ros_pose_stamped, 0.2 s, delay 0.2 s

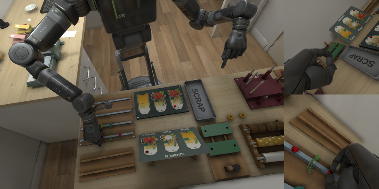R 530 -314 9, 2 -1 -100, 99 -16 2, 3, tips 17 33 106, 18 57 108, 6 43 69, -10 41 62, -21 39 56. L 392 383 163, 23 -16 -96, -80 54 -28, 0, tips 33 -78 94, 29 -110 122, 6 -40 64, -10 -38 59, -22 -38 55. Base. Camera 786 -104 747, -50 6 -86, 28 96 -9
right_pose: {position: {x: 0.5300, y: -0.3139, z: 0.0090}, orientation: {x: 0.760, y: 0.649, z: 0.005, w: 0.007}}
right_gripper: {position: 0.0025}
right_thumb: {thumb_x: 0.0174, thumb_y: 0.0326, thumb_z: 0.1063}
right_index: {index_x: 0.0184, index_y: 0.0568, index_z: 0.1084}
right_middle: {middle_x: 0.0062, middle_y: 0.0435, middle_z: 0.0694}
right_ring: {ring_x: -0.0095, ring_y: 0.0412, ring_z: 0.0620}
right_little: {little_x: -0.0213, little_y: 0.0393, little_z: 0.0561}
left_pose: {position: {x: 0.3915, y: 0.3830, z: 0.1626}, orientation: {x: -0.464, y: 0.875, z: -0.123, w: 0.064}}
left_gripper: {position: 0.0000}
left_thumb: {thumb_x: 0.0329, thumb_y: -0.0776, thumb_z: 0.0941}
left_index: {index_x: 0.0290, index_y: -0.1098, index_z: 0.1215}
left_middle: {middle_x: 0.0057, middle_y: -0.0399, middle_z: 0.0641}
left_ring: {ring_x: -0.0098, ring_y: -0.0381, ring_z: 0.0589}
left_little: {little_x: -0.0219, little_y: -0.0376, little_z: 0.0548}
base: {forward: 0.0000, left: 0.0000, turn_left: 0.000}

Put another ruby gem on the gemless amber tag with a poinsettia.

right_pose: {position: {x: 0.5255, y: -0.2893, z: 0.0362}, orientation: {x: 0.760, y: 0.649, z: 0.005, w: 0.008}}
right_gripper: {position: 0.0003}
right_thumb: {thumb_x: 0.0173, thumb_y: 0.0338, thumb_z: 0.1052}
right_index: {index_x: 0.0186, index_y: 0.0545, index_z: 0.1070}
right_middle: {middle_x: 0.0061, middle_y: 0.0434, middle_z: 0.0699}
right_ring: {ring_x: -0.0096, ring_y: 0.0412, ring_z: 0.0622}
right_little: {little_x: -0.0212, little_y: 0.0393, little_z: 0.0564}
left_pose: {position: {x: 0.3915, y: 0.3831, z: 0.1626}, orientation: {x: -0.464, y: 0.875, z: -0.124, w: 0.064}}
left_index: {index_x: 0.0292, index_y: -0.1094, index_z: 0.1212}
left_middle: {middle_x: 0.0058, middle_y: -0.0399, middle_z: 0.0644}
left_little: {little_x: -0.0217, little_y: -0.0377, little_z: 0.0549}
base: {forward: 0.0001, left: 0.0000, turn_left: 0.000}
